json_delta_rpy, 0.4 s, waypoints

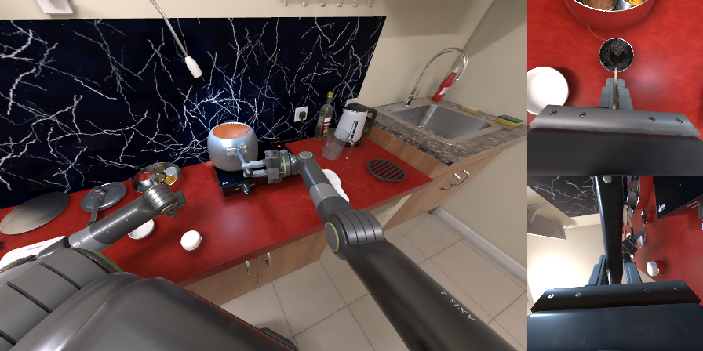R 537 273 1008, -42 90 -12, 2 -13 -99, 26. L 382 529 851, 32 46 -83, 82 -57 0, 6. Camera 132 37 1417, 67 28 -68, 39 -92 0

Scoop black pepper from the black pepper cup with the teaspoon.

{"right": {"position": {"x": -0.2, "y": -0.3, "z": 0.3}, "rotation": {"roll": 0.1, "pitch": 0.0, "yaw": 0.0}, "grip": 0.20}, "left": {"position": {"x": -2.7, "y": -4.6, "z": -3.7}, "rotation": {"roll": 9.9, "pitch": -6.8, "yaw": -0.5}, "grip": 0.00}}
